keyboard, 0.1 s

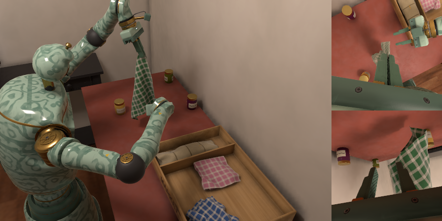R -44 734 993, -13 58 80, -99 0 -16, 36. L -104 498 1065, 36 93 -10, -30 2 -95, 2. Base. Camera 906, 0 60 80, 100 1 0

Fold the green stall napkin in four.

R> w3 L> x1
